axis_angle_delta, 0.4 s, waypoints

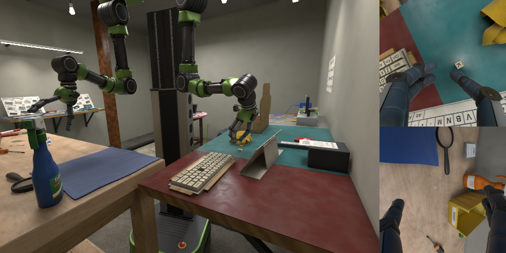R 473 -262 195, 64 -7 -77, 76 -8 64, 126, tips 0 -75 146, 12 74 147, -12 74 147. L 174 444 69, -6 -33 -94, -71 68 -20, 22, tips 0 20 145, 12 -19 147, -12 -19 146. Base. Camera 978 506 296, -92 -33 -21, -33 94 -4

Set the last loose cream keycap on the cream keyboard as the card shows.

right position: 0.0 -0.1 0.0; rotation: 0.16 0.79 -0.59 0.4; index: 0.0 0.0 0.0; middle: 0.0 0.0 0.0
left position: -3.3 0.5 -1.2; rotation: 0.28 0.20 0.94 14.5; gripper: 2.3; thumb: 0.0 0.1 0.1; index: 0.0 0.0 0.0; middle: 0.0 0.0 0.1
base: 0.0 0.0 -0.1
